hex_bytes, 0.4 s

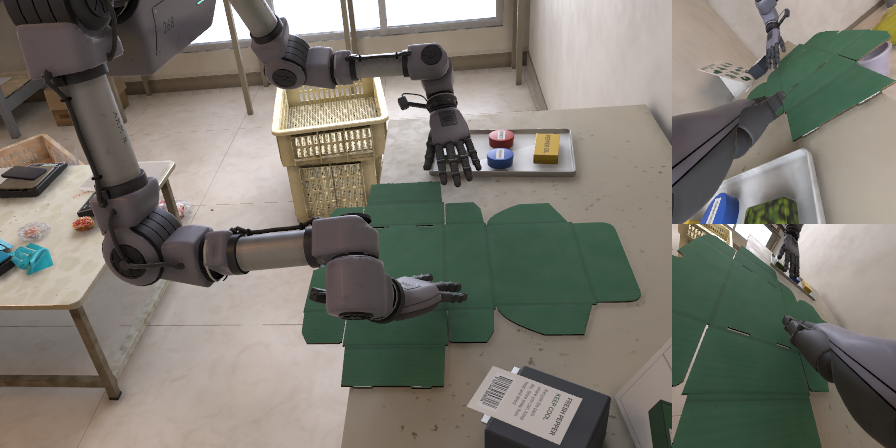R 26 706 752, 11 99 6, 56 -11 82, 28, tips 56 104 75, 31 146 94, 5 148 108, -20 145 98, -44 120 88. L 147 704 1225, 5 98 -18, -1 18 98, 29, tips 56 -104 74, 30 -143 97, 5 -153 102, -20 -144 98, -44 -120 88. Base. Camera 1512, -7 54 84, 99 13 0

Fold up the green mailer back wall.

BD456E73683489A687B3180080080080080080080080D7F48008008008008008005D38458D3867766895B3E800800800800800800800800800800800800800800800800800800
